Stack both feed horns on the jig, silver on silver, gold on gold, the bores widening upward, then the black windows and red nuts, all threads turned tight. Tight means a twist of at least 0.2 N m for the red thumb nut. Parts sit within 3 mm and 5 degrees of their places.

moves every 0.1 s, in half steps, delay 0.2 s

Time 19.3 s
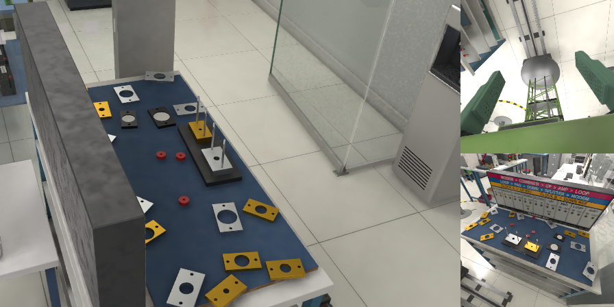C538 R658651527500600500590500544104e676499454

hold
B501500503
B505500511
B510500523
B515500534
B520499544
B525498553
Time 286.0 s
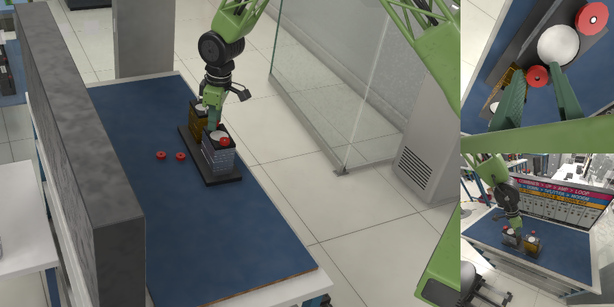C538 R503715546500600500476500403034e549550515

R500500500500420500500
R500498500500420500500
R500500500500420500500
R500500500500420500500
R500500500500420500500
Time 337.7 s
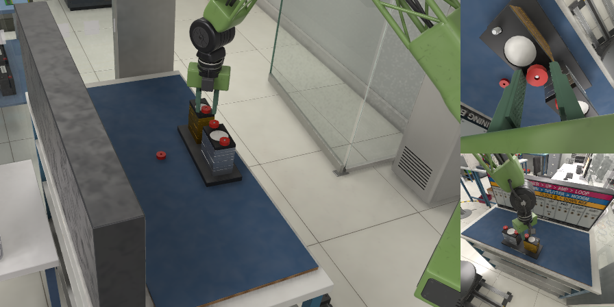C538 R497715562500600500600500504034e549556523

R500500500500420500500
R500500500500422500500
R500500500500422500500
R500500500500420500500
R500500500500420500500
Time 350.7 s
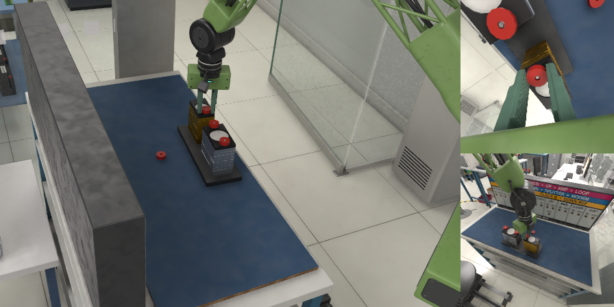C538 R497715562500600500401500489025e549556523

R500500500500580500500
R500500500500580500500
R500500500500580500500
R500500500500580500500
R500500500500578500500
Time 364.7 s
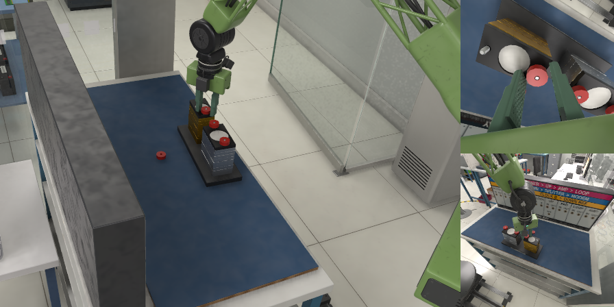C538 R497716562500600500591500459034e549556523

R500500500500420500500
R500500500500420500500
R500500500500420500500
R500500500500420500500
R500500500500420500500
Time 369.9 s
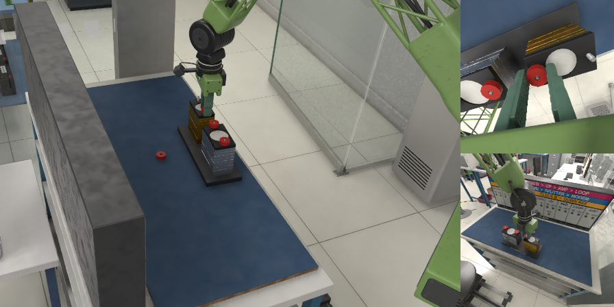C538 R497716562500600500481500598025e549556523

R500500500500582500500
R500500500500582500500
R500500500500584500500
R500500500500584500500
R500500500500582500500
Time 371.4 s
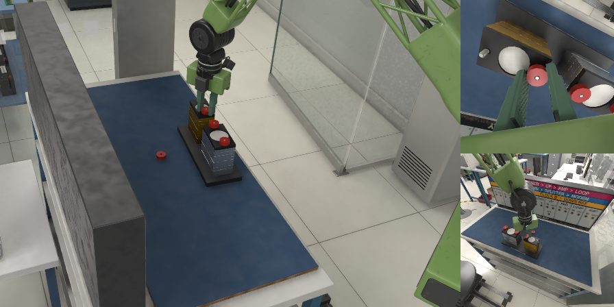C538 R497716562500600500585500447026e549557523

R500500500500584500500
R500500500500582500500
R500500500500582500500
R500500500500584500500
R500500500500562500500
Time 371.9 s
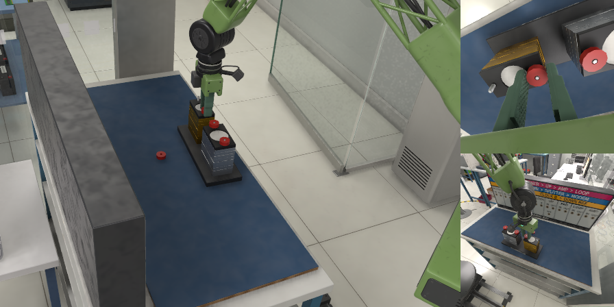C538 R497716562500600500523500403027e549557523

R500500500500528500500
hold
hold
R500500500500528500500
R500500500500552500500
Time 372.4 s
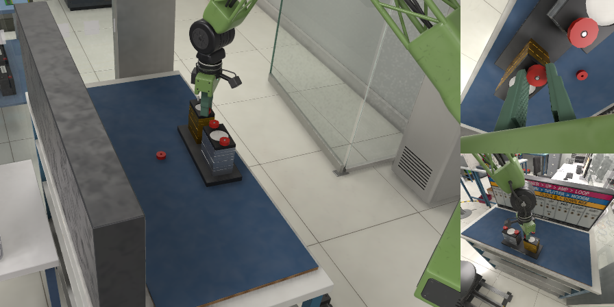C538 R497716562500600500479500402024e549557523

R500500500500540500500
hold
hold
R500500500500504500511
hold
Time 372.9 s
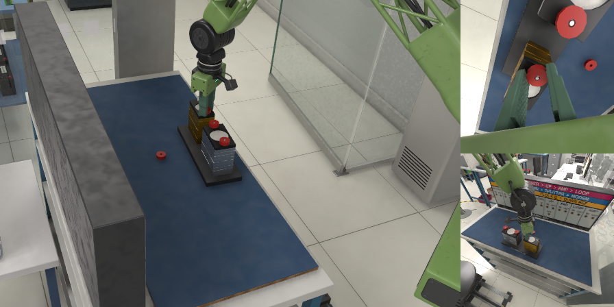C538 R497716562500600500457500410026e549557523

hold
R500500500500500500500
R498496500500496500500
R496482496500482500500
R492468495500464500500
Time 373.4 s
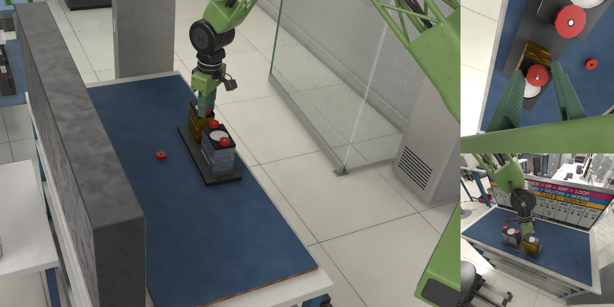C538 R497716562500600500455500411037e549556523

R485470489500448500500
R477482488500440500504
R473496486500438500500
R473504484500436500500
R473510482500436500500
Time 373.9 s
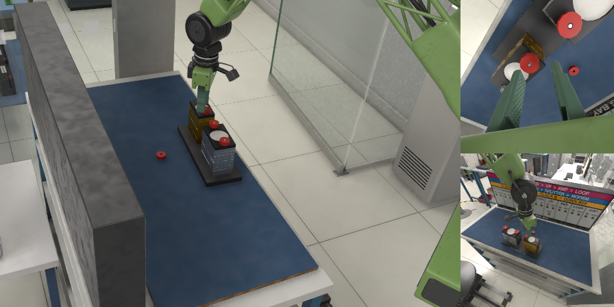C538 R493710560500600500491500400037e549553520

R470514480500436500500
R471516482500436500500
R471518482500438500500
R471518482500438500500
R471516482500436502500
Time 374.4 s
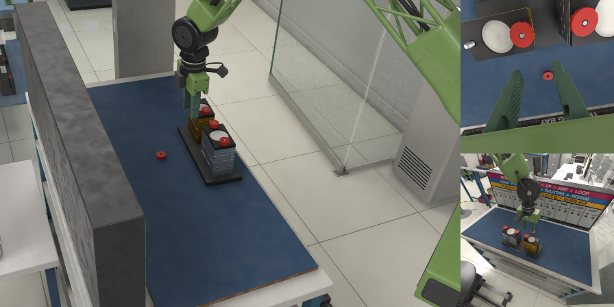C538 R486713555500600500549500413041e544557517

R471516482500436502500
R471520482500436500500
R471522482500436500500
R473524482500436500500
R475524484500438500500
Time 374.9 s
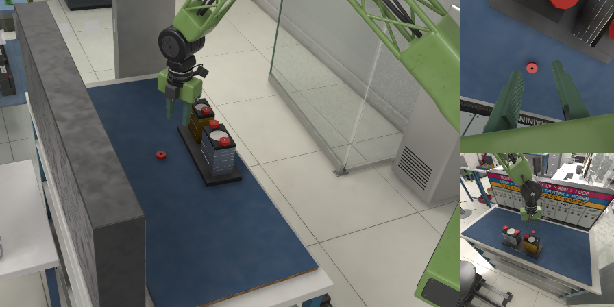C538 R478718550500600500590500457041e537562514

R473528484500438500500
R475534486500436500500
R477538486500438500500
R485542489500446500500
R492542495500458500500
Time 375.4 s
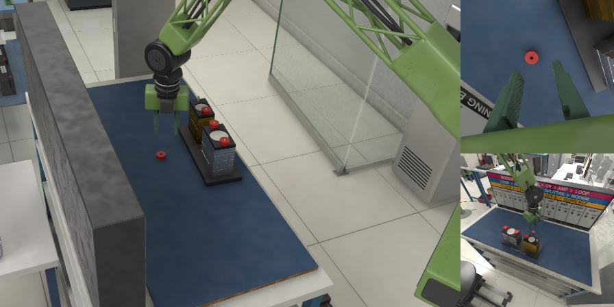C538 R470725546500600500599500516041e531569512

R496524498500478502500
hold
R500498500500500500500
hold
hold
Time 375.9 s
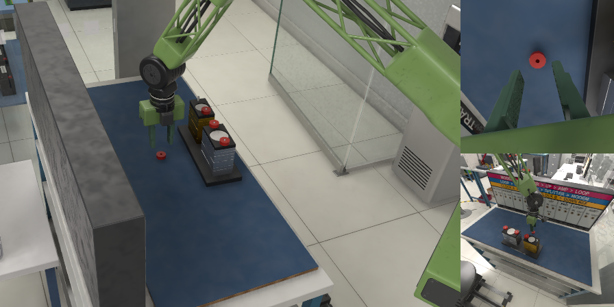C538 R468733544500600500589500545041e527575512

R500524500
R500544500
R500550500
R500538500
R500528500
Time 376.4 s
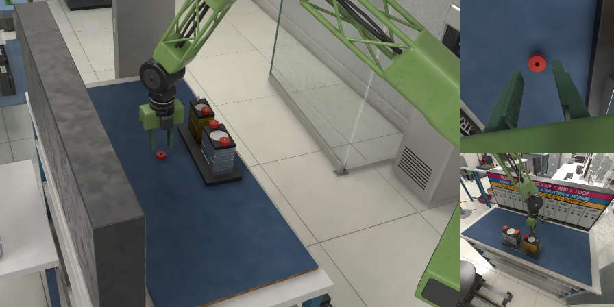C538 R468738544500600500589500545041e525579513

R500520500
R500510500
hold
hold
R502500500500500500460
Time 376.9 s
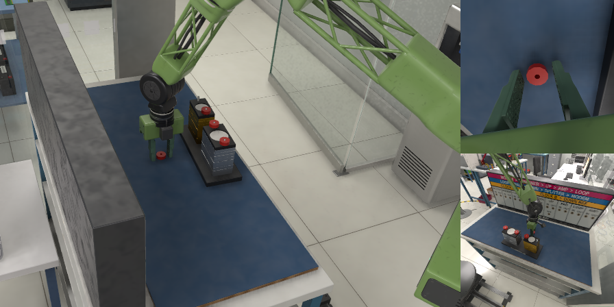C538 R468745544500600500589500545041e523584514

hold
hold
hold
hold
hold
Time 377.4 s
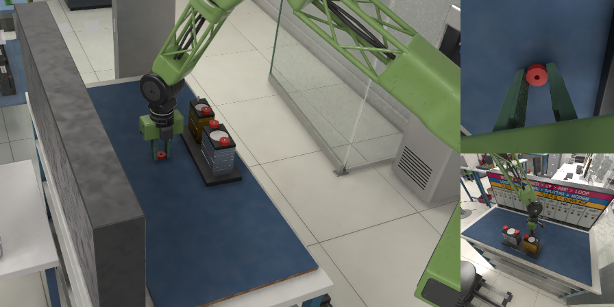C538 R468745544500600500589500545026e523584514

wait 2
R500474502500492500500
R502446504500484500500
R507422510500468500500
R511414517500452500500
R516420523500444500500
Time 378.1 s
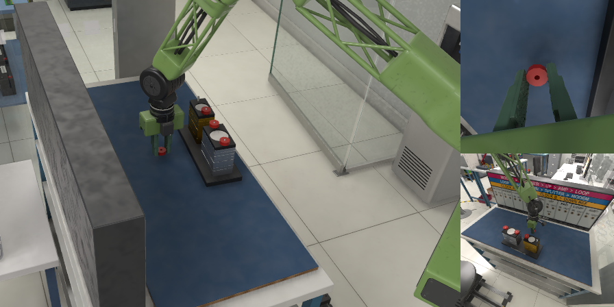C538 R468739545500600500586500551026e525580514

R520432527500440500500
R520448529500438498500
R520456531500438498500
R522460532500438500500
R522466532500436500500
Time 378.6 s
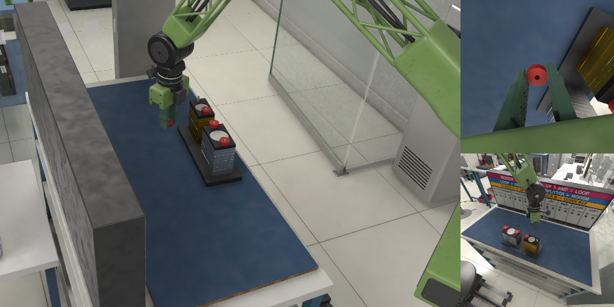C538 R472720551500600500549500587026e535566514

R522468530500436500500
R520472533500438500500
R522472532500438500500
R522472532500438500500
R522470532502438500500
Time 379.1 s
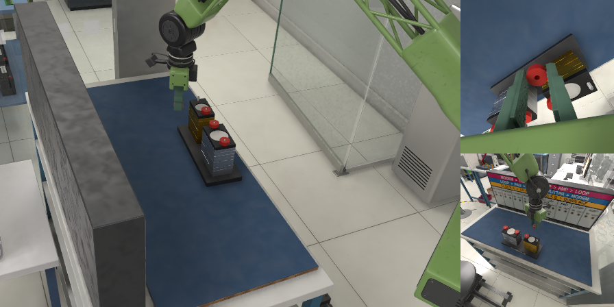C538 R478710560500600500492500600026e542560518

R522472532502436500500
R522474530500436498500
R520476531500438498500
R520480531500438500500
R520486529500438500500
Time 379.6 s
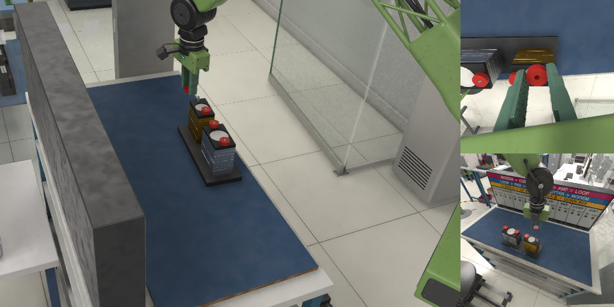C538 R485703568500600500437500577026e549555521

R518494527500438500500
R514504525500438500500
R511516517500446500500
R507522510500458500500
R502516504500478500500
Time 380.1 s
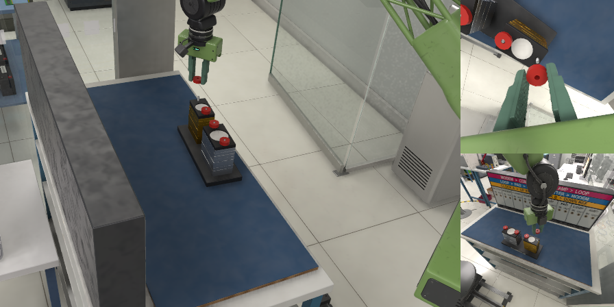C538 R490700576500600500404500529026e553554525

hold
hold
R500500500500500500500
R500504500
R500524500
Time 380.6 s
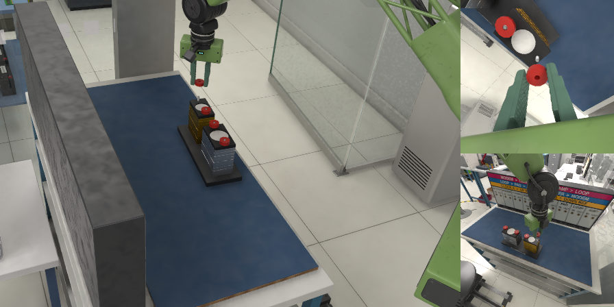C538 R491703577500600500401500510026e552556527

R500542500500496500500
R498542500500482500500
R500526500500468502500
R500514500500456502500
R500512500500450500500
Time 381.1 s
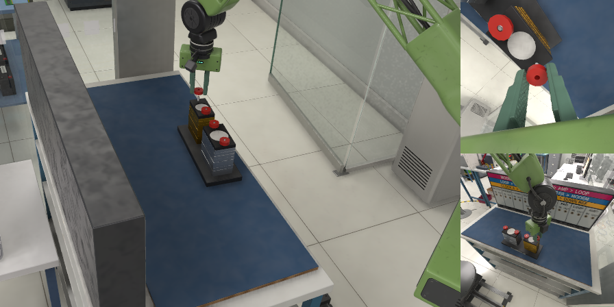C538 R490711577500600500400500500026e550560529

R500510500502446500500
R500506500502442500500
R500504500500440500500
R500506500500446500500
R500504500500468500500
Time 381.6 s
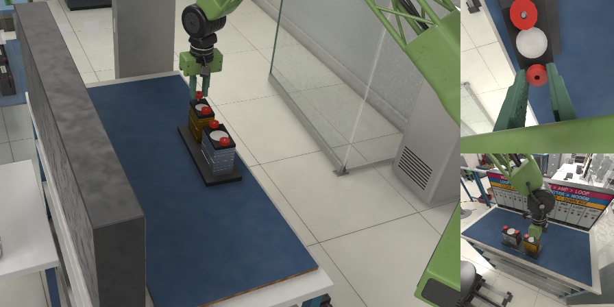C538 R491713577500600500412500452026e549562530

hold
R500500500500498500500
hold
hold
R500504500
R500508500500506500500
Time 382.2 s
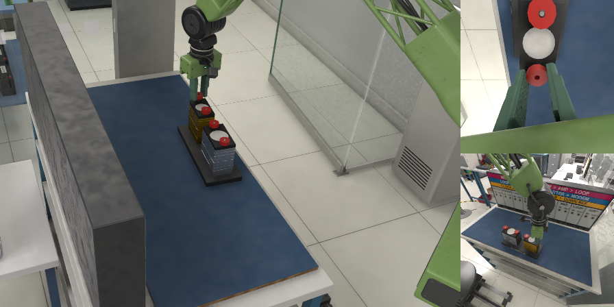C538 R491714577500600500424500435026e549562530

R500508500500534500500
R500502500500564500500
R500502500500578500500
R500502500500580500500
R500502500500580500500
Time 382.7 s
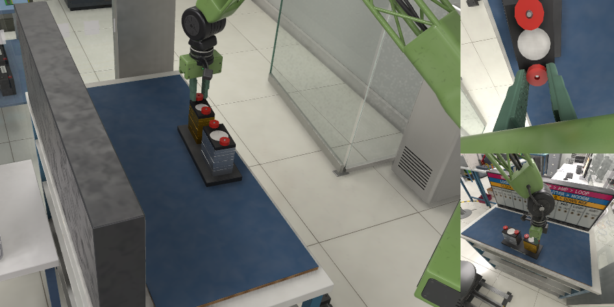C538 R491715577500600500410500456026e548563530

R500502500500580500500
R500502500500580500500
R500502500500582500500
R500502500500582500500
R500502500500580502500
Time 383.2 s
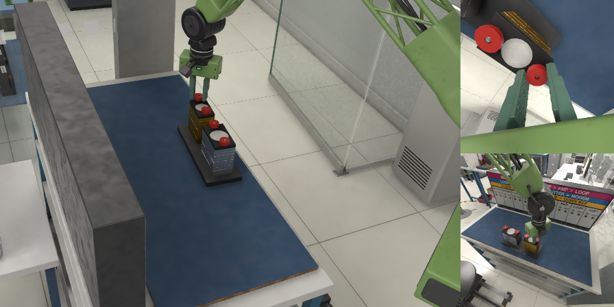C538 R491715577500600500404500529026e548563530

R500502500500580502500
R500502500500580500500
R500502500500580500500
R500502500500580500500
R500502500500580500500
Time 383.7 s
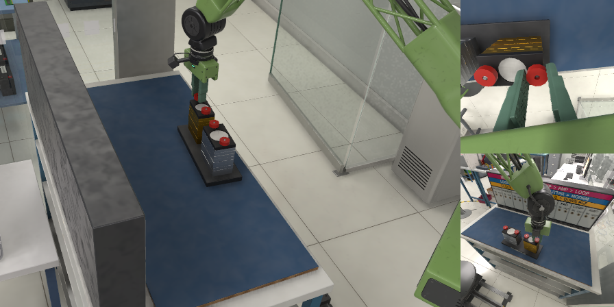C538 R491715577500600500451500587026e548563530

R500502500500580500500
R500502500500580500500
R500502498500580502500
R500502498500580502500
R500502500500580500500
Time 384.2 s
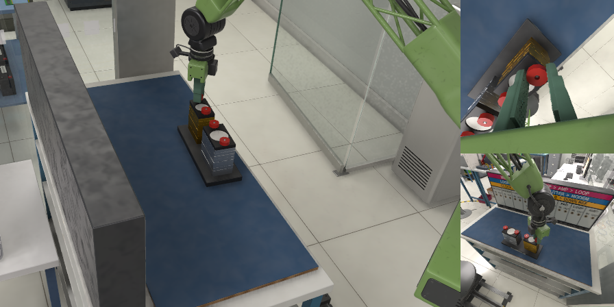C538 R491715577500600500525500597026e548563530

R500502500498580500500
R500502498498580500500
R500502498500580500500
R500502498500580500500
R500502500500580500500
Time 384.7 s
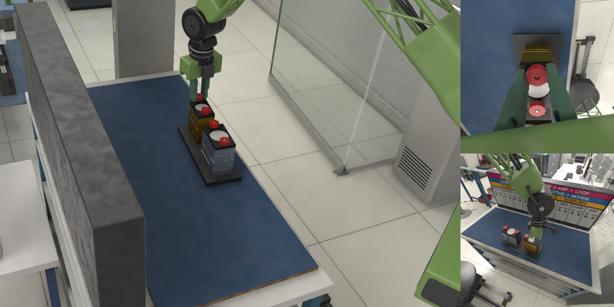C538 R491715577500600500585500553026e548563530

R500502500500580500500
R500502500498580500500
R500502498500580500500
R500502500500580500500
R500502500500578500500
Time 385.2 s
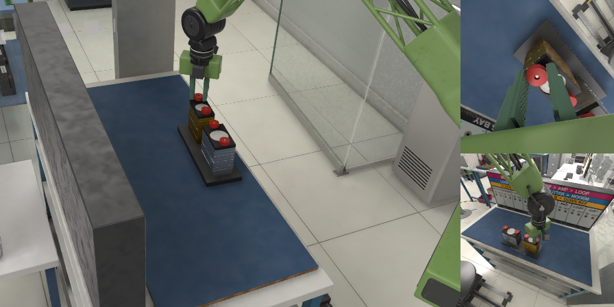C538 R491715577500600500598500480026e548563530

R500502500500578500500
R500502500500580500500
R500502500500580500500
R500502500500580500500
R500502500500580500500
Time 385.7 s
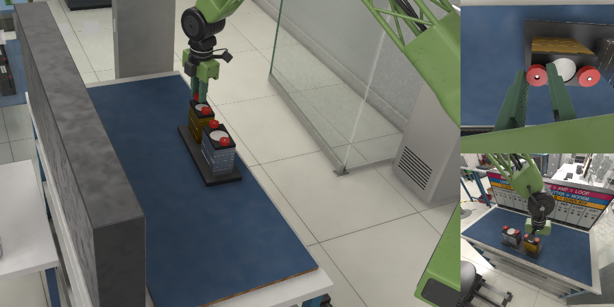C538 R491715577500600500558500419026e548563530

R500500500500580500500
R500500500500580500500
R500500500500580502500
R500500500500574500510
R500500500500546500508
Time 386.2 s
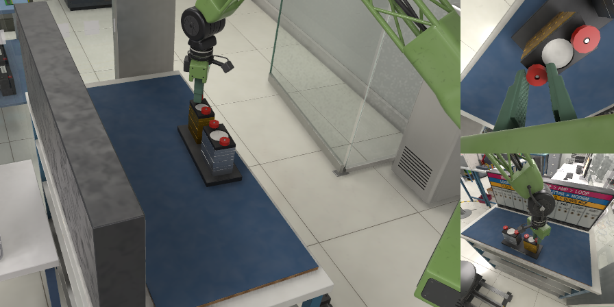C538 R491715577500600500486500401026e548563530

R498500500500516500500
R500500500
R500500500500494500500
R500500500500466500500
R500500500500436500500
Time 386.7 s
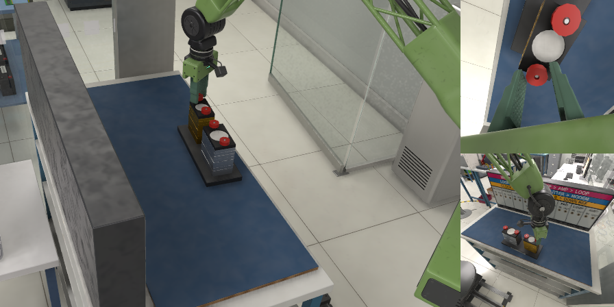C538 R491715577500600500452500412034e548563530

R500500500500422500500
R500500500500420500500
R500500500500420500500
R500500500500420500500
R500500500500420500500
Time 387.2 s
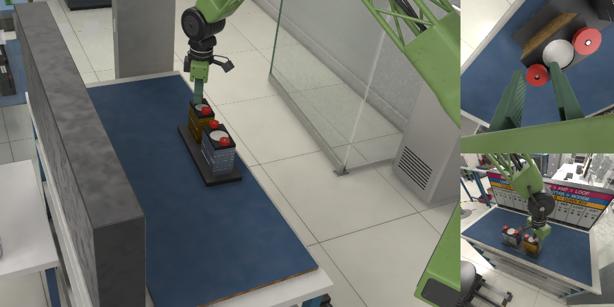C538 R491715577500600500505500400034e548563530

R502500500500420500500
R500500500500422500500
R500500500500422500500
R500500500500420500500
R500500500500420500500
